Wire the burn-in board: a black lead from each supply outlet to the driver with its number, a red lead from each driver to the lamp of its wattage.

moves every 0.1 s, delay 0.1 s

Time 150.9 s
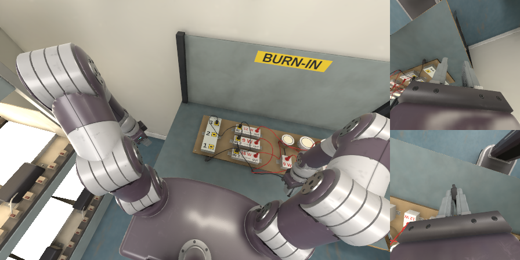C557 R603686287504598479401501487013e587563285 L441657336516598513435500576036e445538300

R468491523518520502500
R473493520517519501500
R478495516514519500500
R483497513510518499500
R484497514510518498500
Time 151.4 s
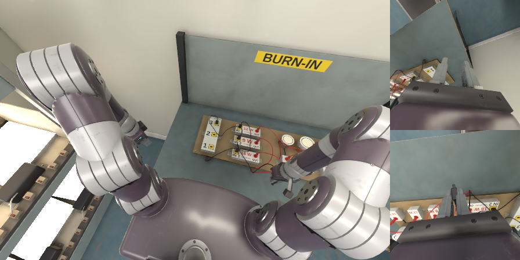C557 R589683298502600505403501523013e578557282 L441657336516598513435500576036e445538300

R484496515511522497500
R484496516510526496500
R485496516509527495500
R487497516509527495500
R488497516509527494500
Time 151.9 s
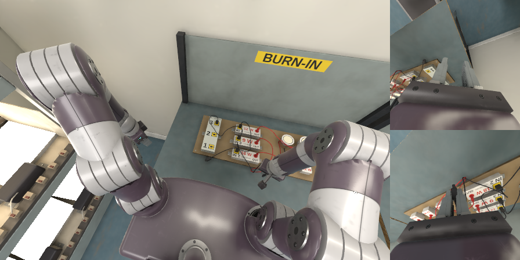C557 R582681306517597519425501566013e563559277 L441657336516598513435500576036e445538300

R489497515507526493500e481500521
R489497515506526492500e480500530 Le498498502
R490497516505527492500e477503530 Le499500500
R491498515504526491500
R492498513504526491500
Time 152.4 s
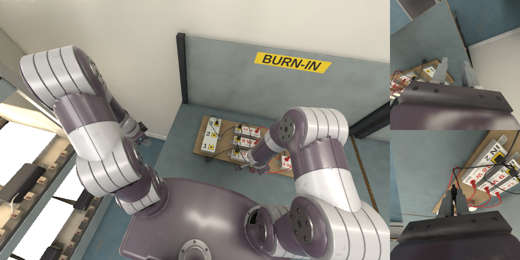C557 R576681315541590514467501594013e551561292 L441658336516598513435500576036e445539301

R492497512503527491500
R493497512501527491500
R493498512500527491500
R493499511500527492500
R492499510499527492500
